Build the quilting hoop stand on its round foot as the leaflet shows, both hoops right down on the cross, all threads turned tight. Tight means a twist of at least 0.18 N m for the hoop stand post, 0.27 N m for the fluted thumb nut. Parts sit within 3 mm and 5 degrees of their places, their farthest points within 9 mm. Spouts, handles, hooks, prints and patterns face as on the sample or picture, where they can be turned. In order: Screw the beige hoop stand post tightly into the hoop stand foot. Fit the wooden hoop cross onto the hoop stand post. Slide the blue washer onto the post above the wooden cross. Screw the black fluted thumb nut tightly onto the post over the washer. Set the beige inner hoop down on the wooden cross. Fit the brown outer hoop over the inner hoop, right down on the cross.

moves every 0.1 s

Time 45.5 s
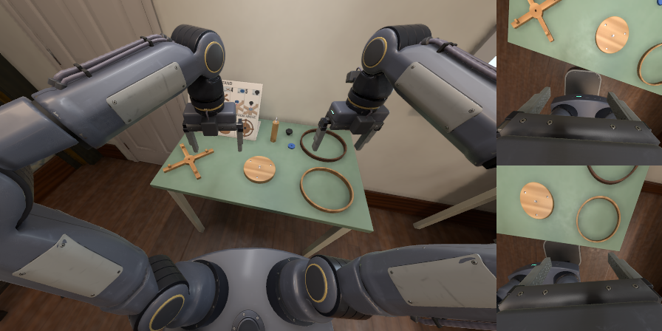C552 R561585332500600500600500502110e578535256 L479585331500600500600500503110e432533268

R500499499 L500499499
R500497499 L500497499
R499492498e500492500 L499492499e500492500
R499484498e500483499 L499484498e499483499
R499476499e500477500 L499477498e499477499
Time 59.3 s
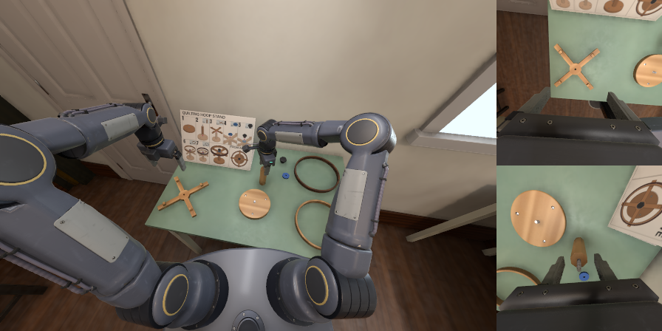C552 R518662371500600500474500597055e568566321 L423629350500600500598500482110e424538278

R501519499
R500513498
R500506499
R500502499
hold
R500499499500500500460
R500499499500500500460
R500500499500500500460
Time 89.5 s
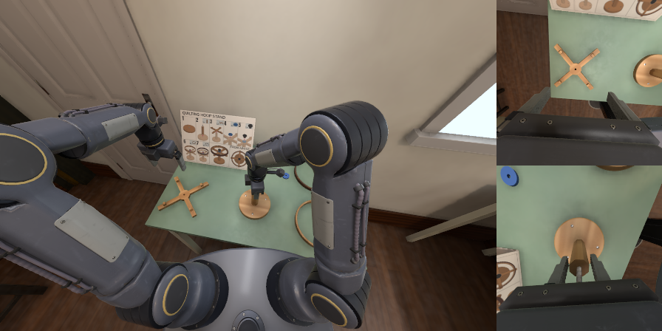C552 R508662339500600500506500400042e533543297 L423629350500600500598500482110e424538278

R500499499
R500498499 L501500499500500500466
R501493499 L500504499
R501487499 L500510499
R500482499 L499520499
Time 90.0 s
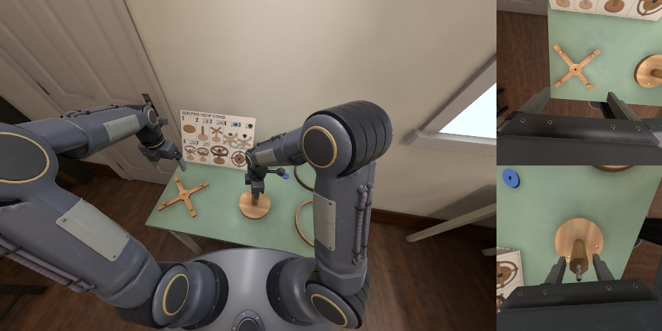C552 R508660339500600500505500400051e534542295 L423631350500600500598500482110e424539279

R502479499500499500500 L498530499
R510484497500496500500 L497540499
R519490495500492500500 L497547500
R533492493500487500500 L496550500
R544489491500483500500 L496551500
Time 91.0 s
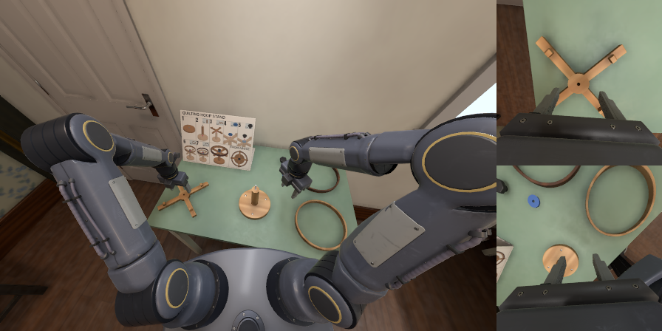C552 R542645332499600500554500416051e565534276 L419677350501600500598499481076e421555305

R555483485500474499500 L500515499
R554483485500474499500 L500506499
R554483485500474500500
R553482485500474500500
R552482485500474499500
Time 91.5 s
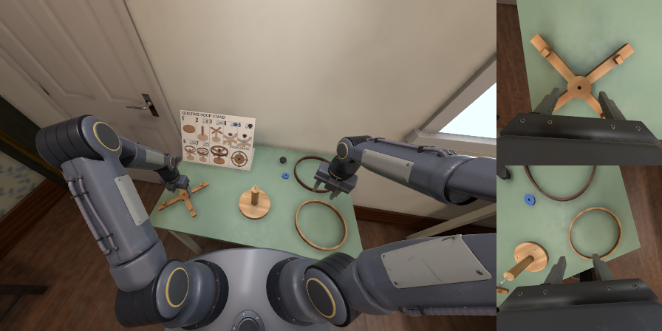C552 R571636324499600500587501450051e578535258 L418681350500600500598500481076e421557307

R548484486500476499500
R540487489500480499500
R529490492500485499500
R518493494500490499500
R508496497
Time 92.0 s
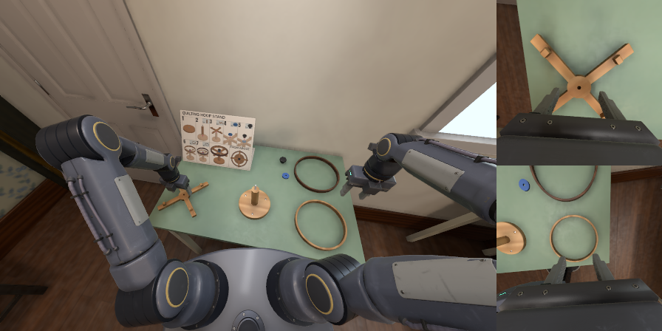C552 R590630319500600500598500481051e580536249 L418681351500600500598500481076e421557307

hold
hold
hold
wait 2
R499500500
hold
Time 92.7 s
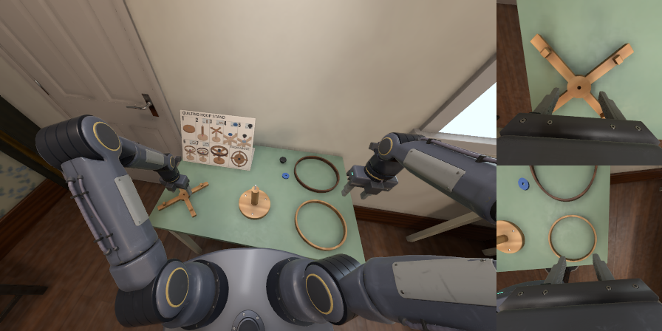C552 R590630319500600500598500482051e580536249 L418681350500600500598500481076e421557307

hold
hold
L500503500
L500509500500500500492
L500516501
L500520500
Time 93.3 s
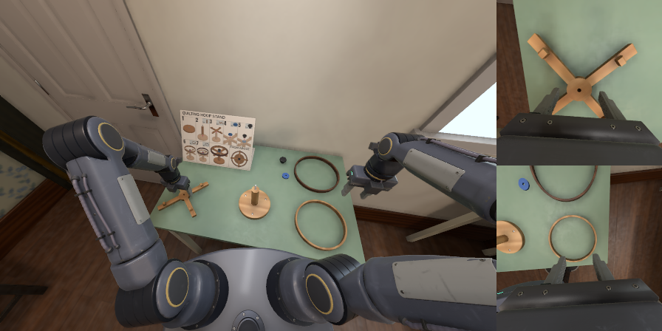C552 R590630319500600500598500482051e580536249 L418685351500600500598500481076e421559310

L501517500
L500511499
L500505499
hold
hold
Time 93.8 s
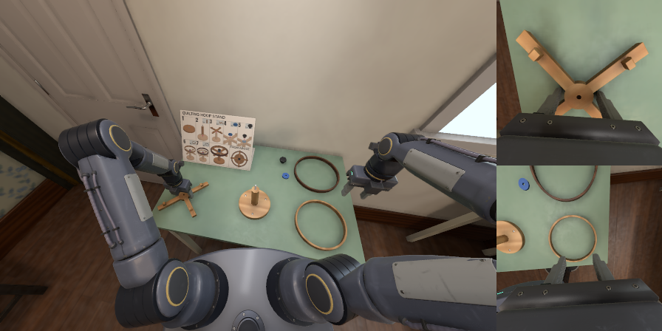C552 R590630319500600500598500482051e580536249 L419691351500600500598500481068e420563313

L500499499500500501460
L499500499500500501460
L500500500500500500460
L500500500500500500490
L500500500500500500490
L500500499500500500490
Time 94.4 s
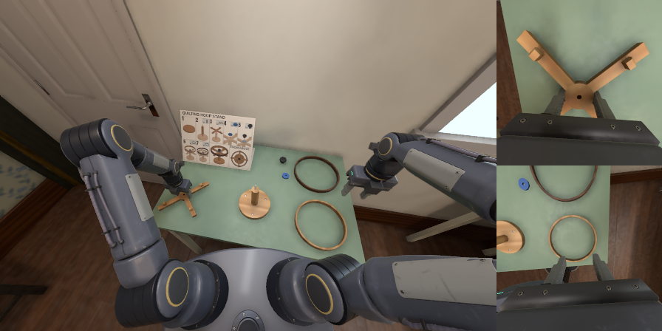C552 R590630319500600500598500482051e580536250 L419691351500600500598500481052e421563313

hold
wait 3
L500494499
L501487499500499500500
L505475499500496500500
L512465498500493500500
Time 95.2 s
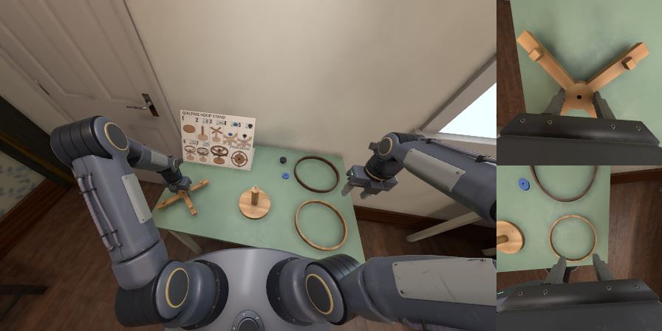C552 R590630319500600500598500482051e580536249 L420684351500600500599500485052e422560310

L522458497500491500500
L531456496500489500500
L538458495500489500500
L541460495500489500500
L543462494500489500500
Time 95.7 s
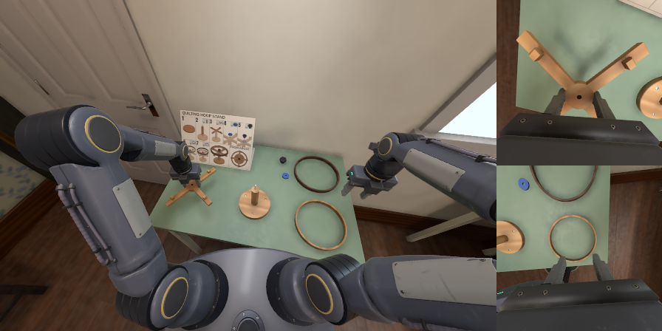C552 R590630319500600500598500482051e580536249 L436664349499600500600500503052e433546298

L543465494500489499500
L545466494500489499500
L546466494500489500500
L546469494500490500500
L549471493500489500500
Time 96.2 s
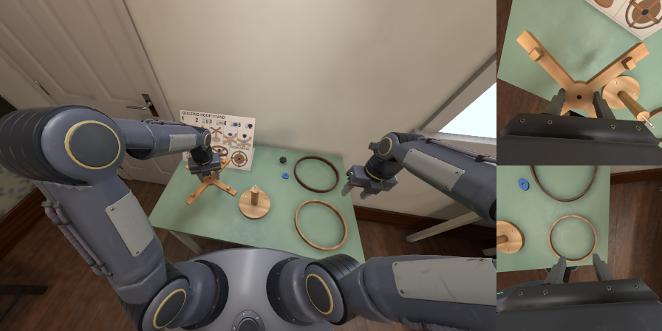C552 R590630319500600500598500482051e580536249 L462645346500600500597500525052e442538288

L551475493500488499500
L551481492500489499500
L554486491500489500500
L555492491500488500500
L553498491500488500500
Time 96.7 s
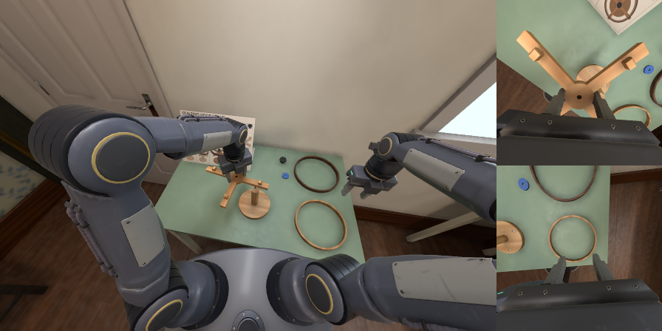C552 R590630320500600500598500482051e580536250 L490638342500600500589500545052e455537285

L549503491500490499500
L541506492500492499500
L530507494500494500500
L515506496500496500500
L506506497
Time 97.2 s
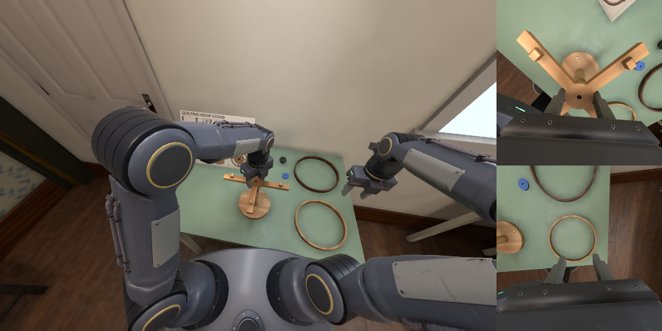C552 R590630320500600500598500482051e579536249 L507642339499600500583501556052e467540287

hold
L499500499
hold
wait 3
L497499499
hold
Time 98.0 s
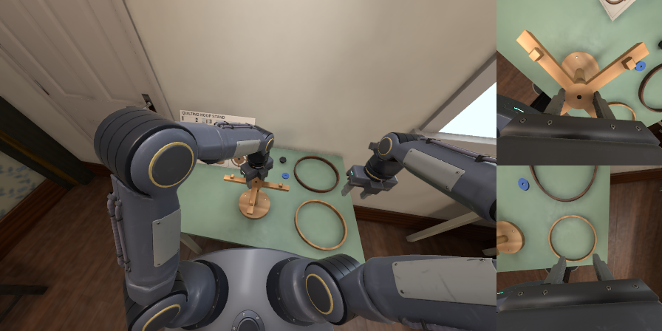C552 R590630320500600500598500482051e580536250 L507642339500600500583501555052e468540287

hold
hold
L499501499
L499504500
L499506500
L499507500
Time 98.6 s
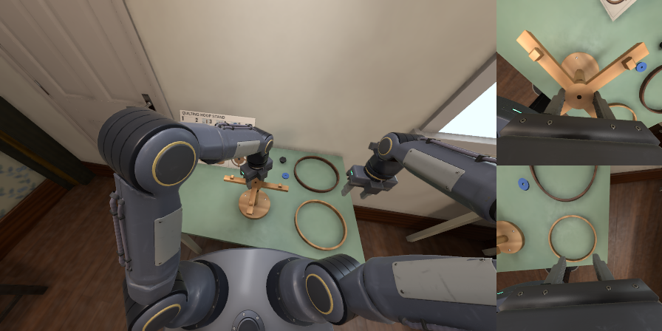C552 R590630320500600500598500482051e580536250 L507644340500600500583501555052e468541288

L499506499501500499500
L499505499
hold
hold
hold
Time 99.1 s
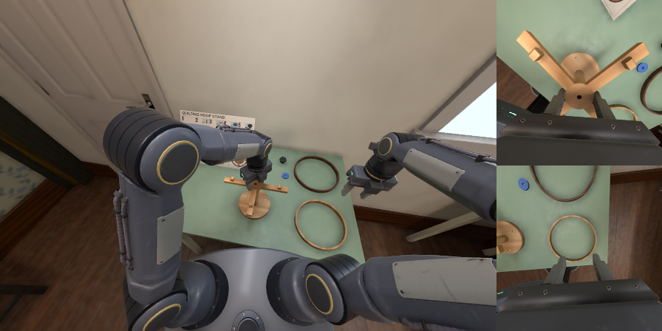C552 R590630319500600500598500482051e580536249 L507647340500600500583499555052e469541289

L499503499
L499509499
L499514499
L499515499500500500515
L499511499
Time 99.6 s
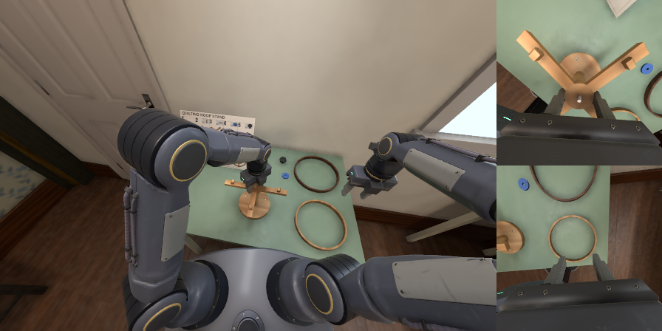C552 R590630319500600500598500482051e580536249 L507653340500600500583500555052e471543291

L499505499
hold
L499500498
hold
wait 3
R497503503500501500510 L499494499
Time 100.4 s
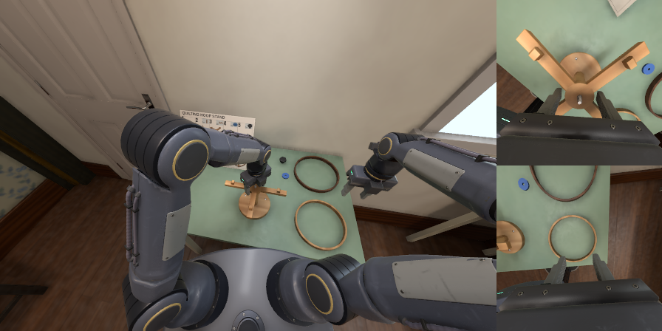C552 R590630320500600500598500482051e580536250 L507654340500600500583500555067e471544292

R493507508500502500500 L499488499
R488514517500504500500 L499481500
R483520525500506500500 L498478500
R479526532500507500500 L491484501
R476530536500508500500 L481490502500501500500
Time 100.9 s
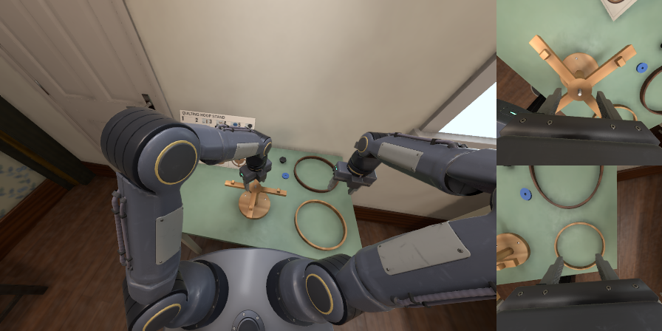C552 R584637328500600500597500475061e575535267 L506646340500600500583499555067e468541289

R475532538500509500500 L468492504500502500500
R475532538501509500500 L457490505500503500500
R475532539501509500500 L449489506500505500500
R474532540501510500500 L444488507500508501500
R475532540501510500500 L444488507500511501500
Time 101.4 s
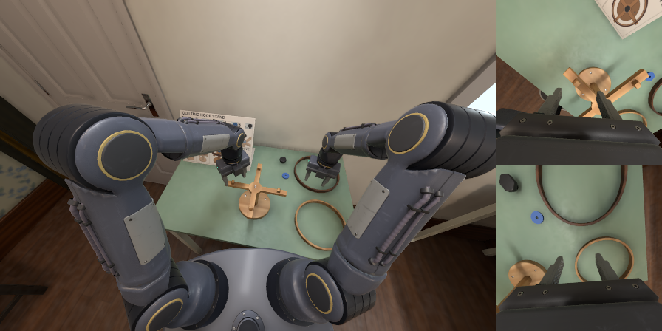C552 R571656351500600499591500458061e565542296 L483641343500600500587500549067e453537286

R475532539501509500500 L444488507500512500500
R475532539501509500500 L444489506500514500500
R475533539501509500500 L443489505500516500500
R477533538501509500500 L445489505500518501500
R478533536501509500500 L443488505500520501500
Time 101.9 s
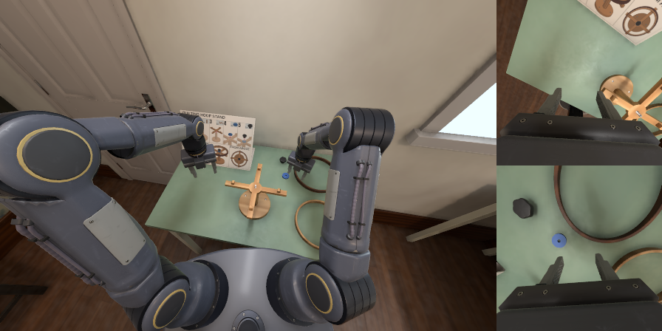C552 R558674372500600499582499443061e555559318 L454635347500600500597499523067e437536281

R482528530501508500500 L445489504500521500500
R486524523501507500500 L445489504500521500500
R492516512 L452490503500519501500
R497511505 L459491503500516501500
R500504501501501501500 L471494502500512501500
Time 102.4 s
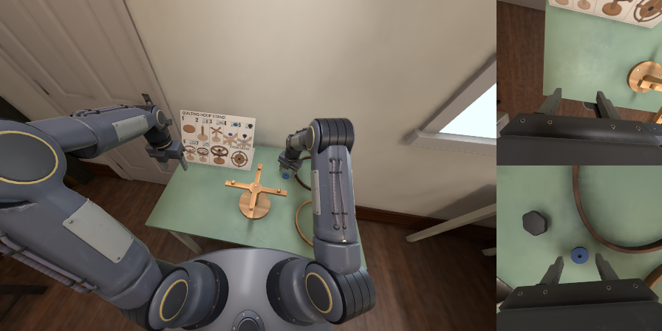C552 R552686382500600500576499435061e549571327 L427630349500600500599500488067e427537278

L483497501500507500500
R500499499500500500500 L493498500500503500500
hold
L500499499
R501499499
hold
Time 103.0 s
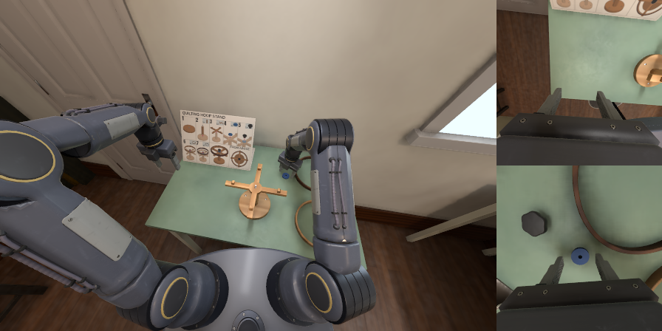C552 R552686382500600500576500435061e549571327 L422629350500600500598500482067e426538278

hold
R501499499 L502499499
L503499499
R501499499
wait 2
R500504498
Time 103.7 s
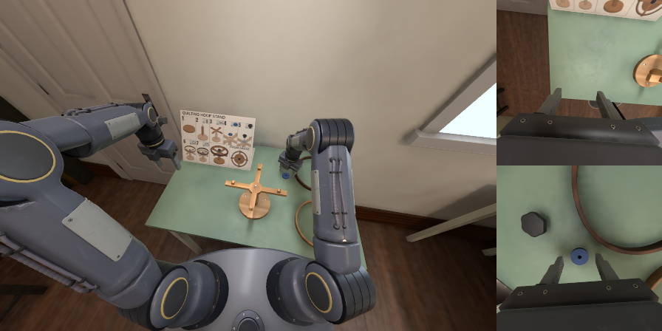C552 R552686382500600500576500435061e550571327 L423629350500600500598500482067e426538278

R500509497500500500492
R500511498
R500510499
R500506499
hold
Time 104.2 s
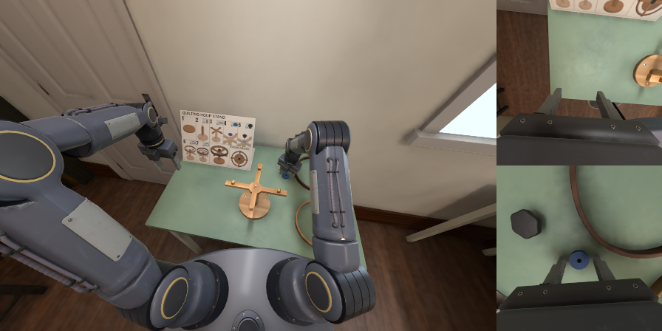C552 R552691381500600500576500435053e549574329 L423629350500600500598500482067e426538278

hold
R501499499500500500460
R501500499500500500460
R500500499501500500461
R500500499
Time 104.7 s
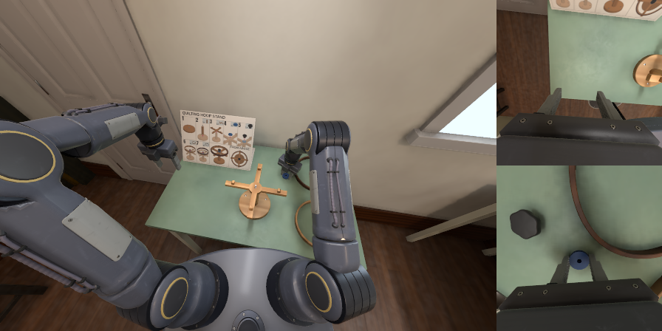C552 R552691381500600500576500435037e550574329 L423629350500600500598500482067e426538278

hold
hold
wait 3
R500495499
R500488499
R497477496
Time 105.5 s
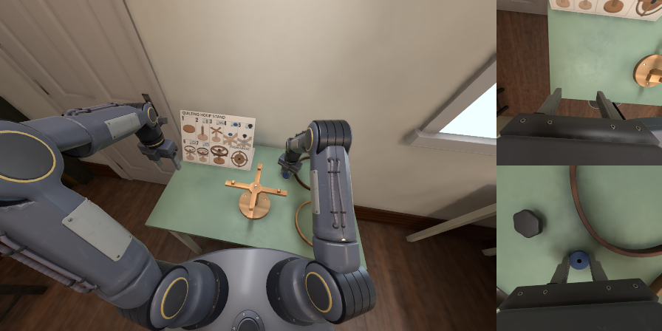C552 R552689381500600500576500435037e550572328 L423629350500600500598500482067e426538278

R493468492
R487460486
R481457479499500500500
R476458474
R474460472
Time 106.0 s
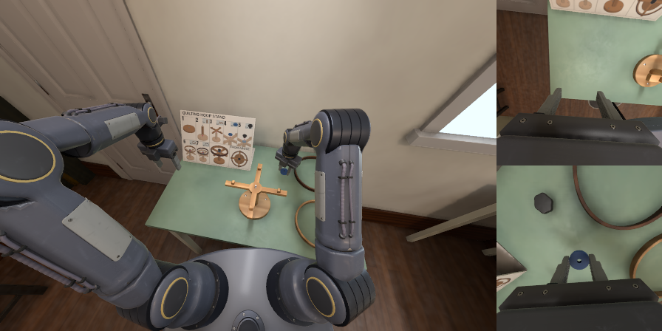C552 R544670373500600500576500435037e546557316 L423629350500600500598500482067e426538278

R473463471
R471465469
R470467469
R469467467
R468470467
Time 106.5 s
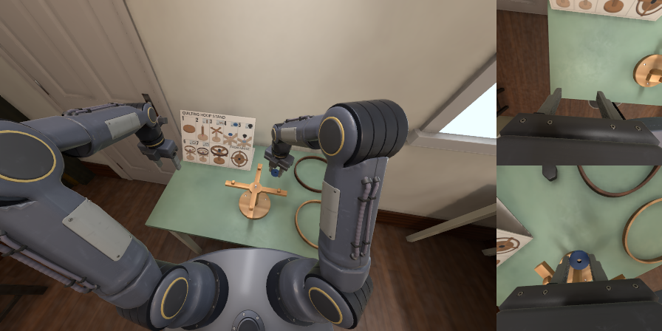C552 R530653359500600500576500435037e542543298 L423629350500600500598500482067e426538278

R467473467
R465478467
R466484469
R471492475
R478498481
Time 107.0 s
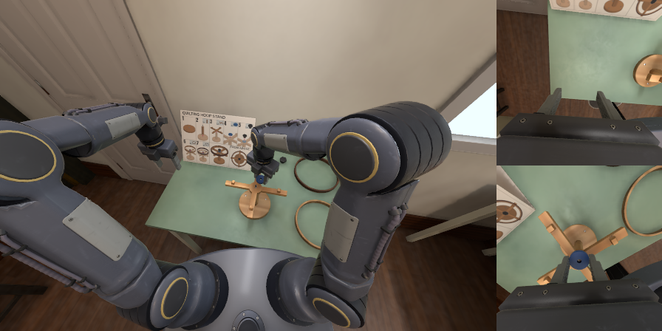C552 R512642343500600500576500435037e539536285 L423629350500600500598500482067e427538279

R488503490
R495505495
R499504498
hold
hold
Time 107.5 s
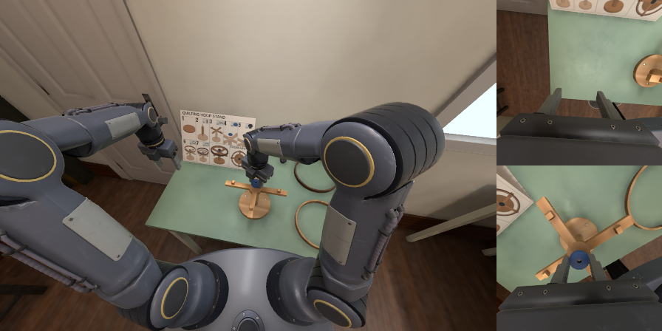C552 R508643339500600500576500435037e537537285 L423629350500600500598500482067e427538279

hold
R501502499
R501505500
R501507500
R500508499
R500507499
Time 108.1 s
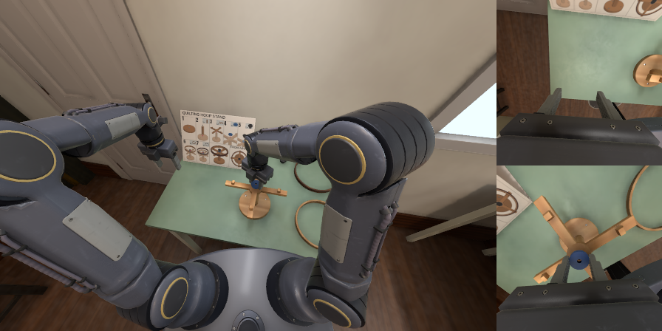C552 R508646340500600500576500435037e536537286 L423629350500600500598500482067e427538279

R501505499
hold
R501501499
hold
hold
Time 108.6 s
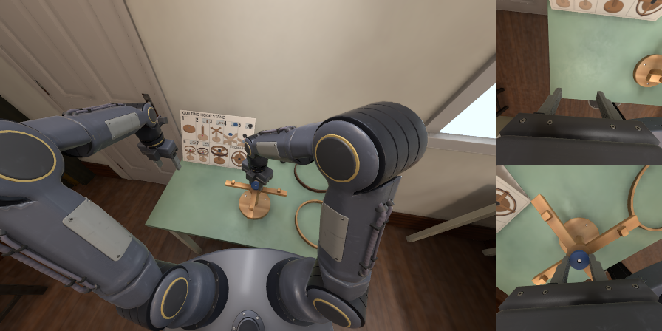C552 R508648340500600500576500435037e535538287 L423629350500600500598500482067e427538279

R501503499
R501507499501500500515
R501508499
R500505499
hold
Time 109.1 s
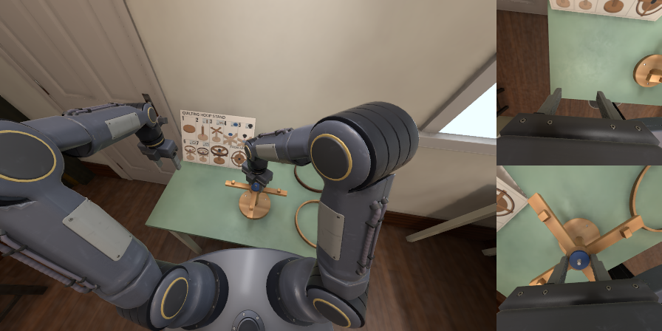C552 R508650340500600500576500435044e534539288 L423629350500600500598500482067e427538279

hold
R501499499
hold
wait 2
R501493499
R501488499
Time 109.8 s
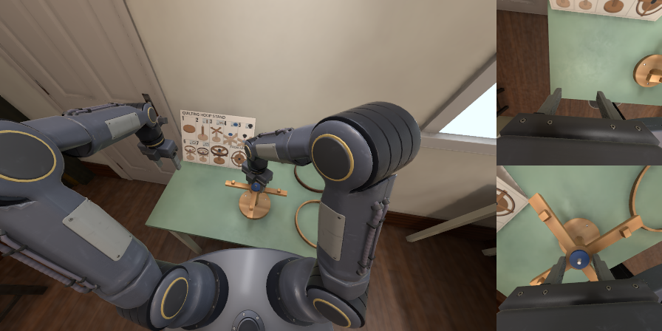C552 R508649340500600501576500435052e535538288 L423629350500600500598500482067e427538279

R503486501500498501500
R507488504500496500500
R517491511500490500500
R527494519500482500500
R535498529500474500500
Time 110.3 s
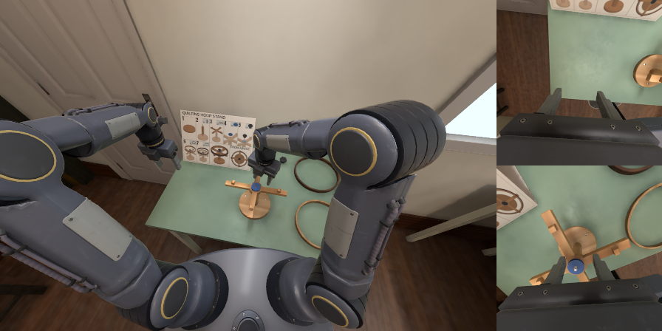C552 R516644346500600500588500452052e541538288 L423629350500600500598500482067e427538279

R540501537500468500500
R539507541500466500500
R537512543500464500511
R533519544500463500500
R528523545501464500500
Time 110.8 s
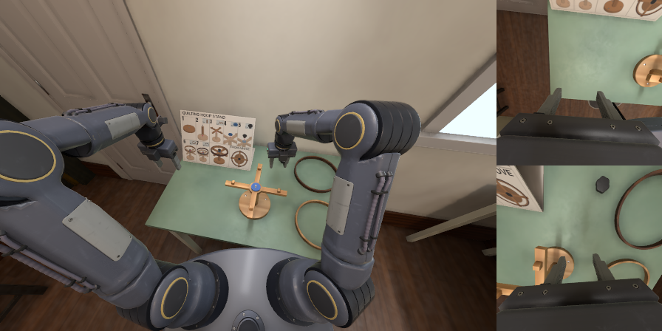C552 R534651369499600499599501513052e551546304 L423629350500600500598500482067e426538278

R524527545501464500500
R522529545501464500500
R519531545501465500500
R517532544501466500500
R517533543501466499500
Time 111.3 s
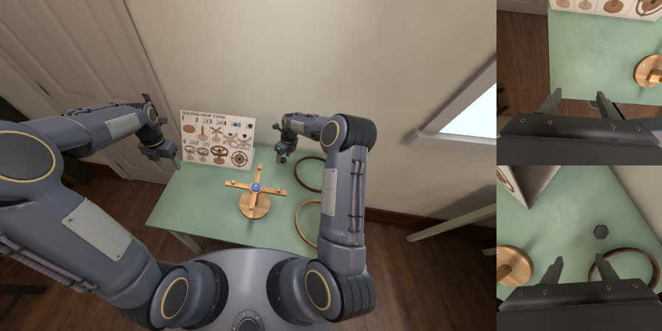C552 R545667392499600499572501569063e557567324 L423629350500600500598500482067e426538278

R516533541501467500500
R514531535501470500500
R511526527501476500500
R505518516501484500500
R501511506501492500500
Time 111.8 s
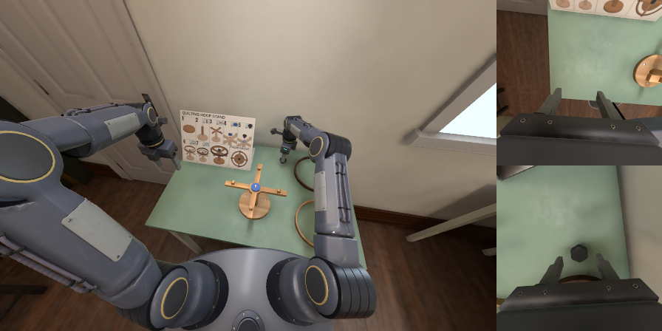C552 R551681407499600499537501593063e560590335 L423629350500600500598500482067e426538278

R500505501
hold
hold
R499499499
hold
hold
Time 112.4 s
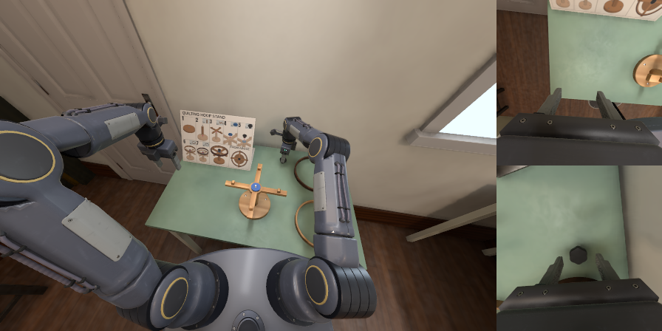C552 R551682407500600500536500593063e559591335 L423629350500600500598500482067e426538278

hold
R499499499
hold
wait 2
R500503498500502500500
R500507497500504500492
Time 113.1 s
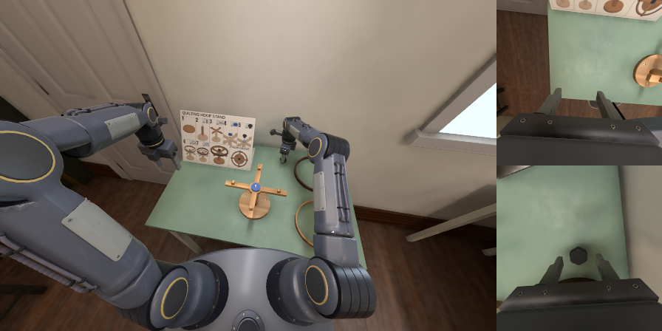C552 R550682407500600500537500593063e559592335 L423629350500600500598500482067e426538278

R500513498500504500500
R500517498
R500515499501501500500
R500510499
R500504499
